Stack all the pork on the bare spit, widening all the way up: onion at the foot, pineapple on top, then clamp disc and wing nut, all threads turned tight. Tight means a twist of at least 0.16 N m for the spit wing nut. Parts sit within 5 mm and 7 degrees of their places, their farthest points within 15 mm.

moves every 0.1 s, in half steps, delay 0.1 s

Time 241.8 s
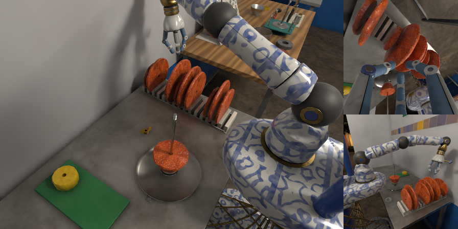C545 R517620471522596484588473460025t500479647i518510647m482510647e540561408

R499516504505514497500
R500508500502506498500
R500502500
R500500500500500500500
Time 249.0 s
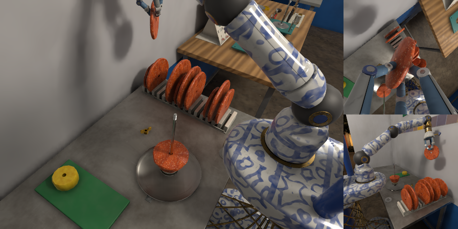C545 R493572454518594529598485488004t500481646i506503646m495503646e535538378

R469428482526450493500
R469428482524450492500e511472443
R469428482524450491500
R469430482522452490500
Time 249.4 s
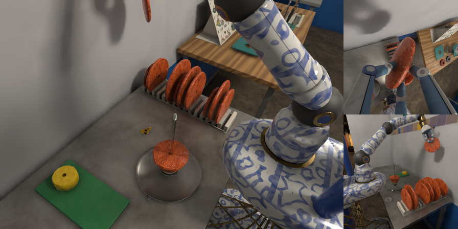C545 R487556451508586551595479521004t500481646i506503646m495503646e537531366

R473436480522452490500
R479446482523450488500
R483454480521448488500
R487460481521450488500
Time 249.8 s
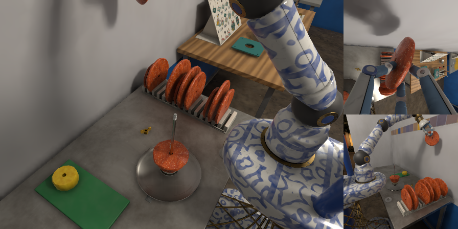C545 R480543448493576565580466548004t500481646i506503646m495503646e542525357

R489462482521450488500
R489464482520448490500
R491468482518448489500
R495470483518448489500
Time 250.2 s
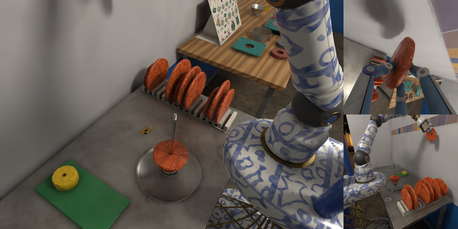C545 R477535444475568569555451568004t500481646i506503646m495503646e552517350

R496472481518448489500
R498476481518446489500
R500480482518446489500
R502484482518446491500
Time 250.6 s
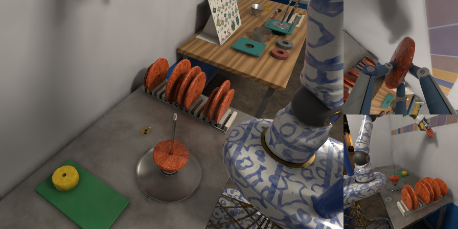C545 R475530440455562564522438575004t500481646i506503646m495503646e566509350

R502488482518446491500
R504490480518444493500
R506494481515444495500
R508498479515444495500
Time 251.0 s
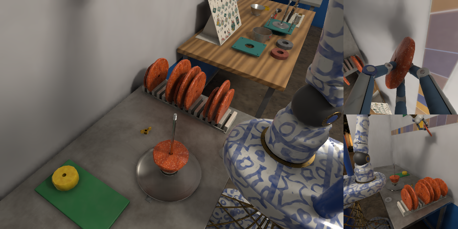C545 R475527436436557551489428568004t500481646i506503646m495503646e579504356

R508502479515446497500
R511506478513446498500
R511510476512444500500
R513514476512442502500
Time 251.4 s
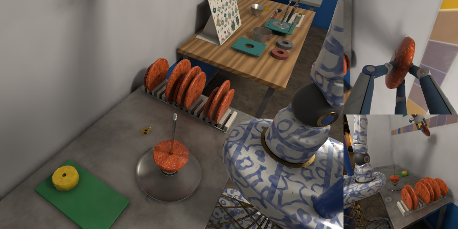C545 R476528430422555529464422551004t500481646i506503646m495503646e586503359

R513520474509442504500
R516528471507442505500
R519534467507442507500
R524542462506444509500
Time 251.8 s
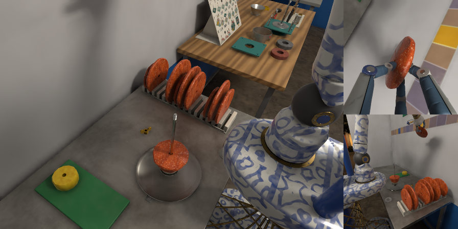C545 R478531424414552499450418527004t500481646i506503646m495503646e584504362

R527552456504444511500
R532562449501444515500e466510518
R535570446497446516500e462514519
R537576444495446517500
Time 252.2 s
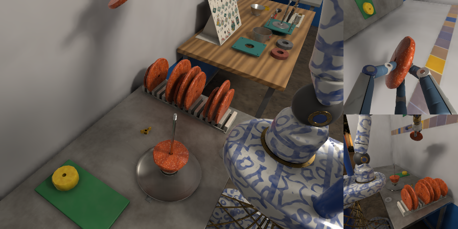C545 R484542414417545468451413504004t500481646i506503646m495503646e579505366

R539580447492446519500
R541586447490448520500
R541588445488450522500
R546594442483452523500
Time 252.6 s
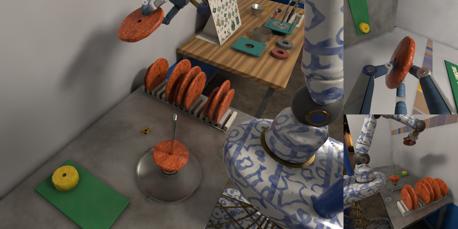C545 R492557401429532438466407491004t500481646i506503646m495503646e570509372

R546598440481456523500e461540566
R549602438479460522500e478542581
R553604437479462522500e484552591
R553604439477466522500e485562595
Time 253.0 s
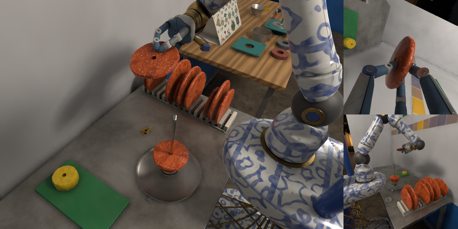C545 R501577388447513416485401495004t500481646i506503646m495503646e562517385

R549602438478470520500e491574600
R543588447480474517500e496574591
R534568462485480513500e500566571
R521544476493488507500e503546547
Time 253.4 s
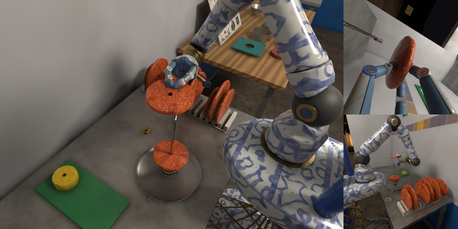C545 R511597375466493406500400508004t500481646i506503646m495503646e560531404

R511524488497494504500e505524527
hold
hold
R500500500
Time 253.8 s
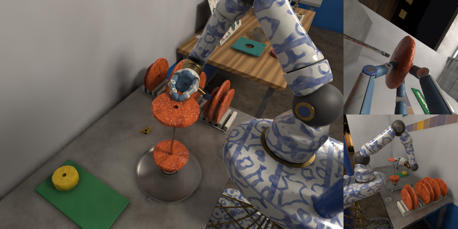C545 R514603372471488405504401512004t500481646i506503646m495503646e561538411

hold
hold
hold
R500502500498500500500
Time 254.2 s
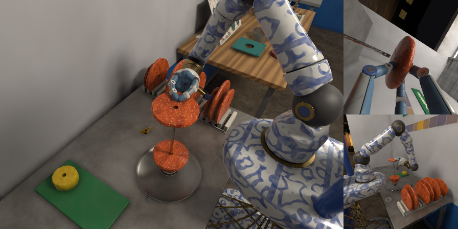C545 R514603372471488405504401511004t500481646i506503646m495503646e560537411

R500504500e510508512
R502506500498500500500e513512517
R502508500496500499500e511514518
R502512498e509516518
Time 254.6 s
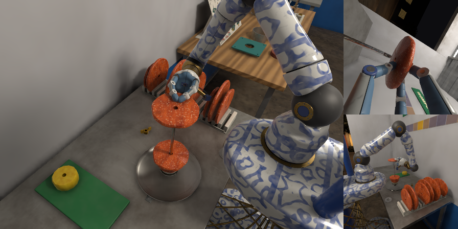C545 R514604372471487405503401513004t500481646i506503646m495503646e562539413

R500512500498500500500e509516516
R502512500e509516516
R500512500e507512514
R500508500504500499500e507500505
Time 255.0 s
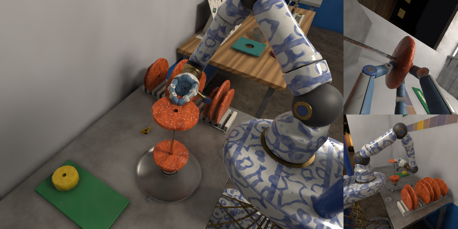C545 R514607372471486405503401514004t500481646i506503646m495503646e564542416

R500502500509500498500
R500502498515500495500
R500502500522500494500
R500502500524500492500
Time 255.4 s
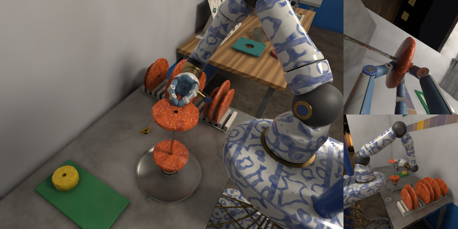C545 R514608371471494404500400506004t500482646i506503646m495503646e565540416

R500502498526500493500
R500504498526500493500
R498506500524500492500
R498506500520500494500
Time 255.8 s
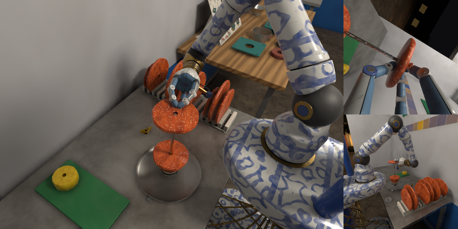C545 R514609371471512405495401489004t500482647i506503646m496503646e566532409

R500504500515500497500
R500502500509500498500
hold
R500502502
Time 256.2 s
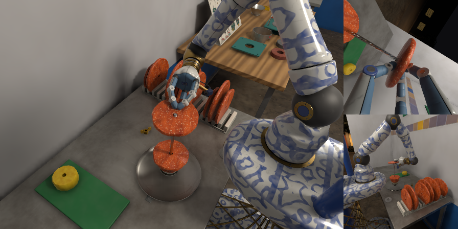C545 R514609371472520406493402481004t500482647i506503646m496503646e567528406

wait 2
Rt500511495i488493492m513492491
Rt500501500i499500500m501500500
Rt500499500i501500500m499500500
Rt500499500i501501500m499501500
